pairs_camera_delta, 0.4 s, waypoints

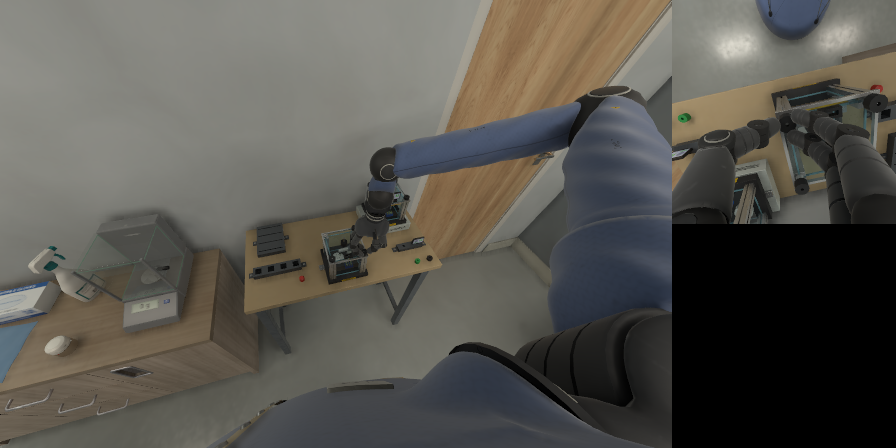R 111 96 843, -6 67 74, -100 -6 -2, 10, tips 0 -16 175, 15 18 177, -15 15 176. Base. Head -14 48. Camera 858, 0 -67 -75

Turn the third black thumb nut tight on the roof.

position x=-1 y=+2 z=-2 rotation rx=+0.0 ry=+24.4 rz=+27.3 grip=-10 thumb thumb_x=+0 thumb_y=+22 thumb_z=-10 index index_x=+0 index_y=-18 index_z=-7 middle middle_x=+0 middle_y=-18 middle_z=-7 | base forward=+0 left=+0 turn_left=+0.0 | head pan=+0.1 tilt=+0.0
